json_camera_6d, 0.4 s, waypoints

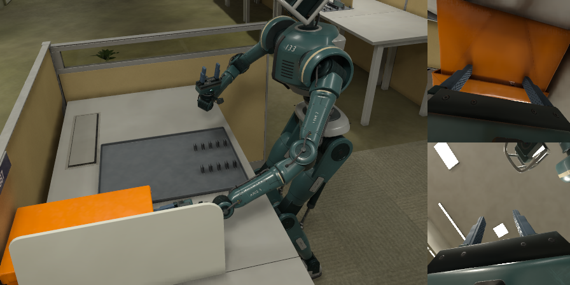R -12 -325 1695, 13 -68 -73, 84 -31 44, 60. L -171 253 1185, -96 25 -12, 23 50 -84, 110. Base. Camera 949, -4 -85 -53
{"right": {"position": [-0.012, -0.325, 1.695], "rotation": [0.526, 0.667, -0.527, 0.840, -0.313, 0.442], "gripper": 0.060}, "left": {"position": [-0.171, 0.253, 1.185], "rotation": [0.152, 0.831, 0.536, 0.230, 0.497, -0.836], "gripper": 0.110}, "base": [0.000, 0.000, 0.000]}

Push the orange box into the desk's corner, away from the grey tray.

{"right": {"position": [-0.013, -0.325, 1.694], "rotation": [0.526, 0.667, -0.527, 0.840, -0.313, 0.442], "gripper": 0.060}, "left": {"position": [-0.185, 0.256, 1.182], "rotation": [0.150, 0.829, 0.539, 0.244, 0.497, -0.833], "gripper": 0.110}, "base": [0.000, 0.000, 0.000]}
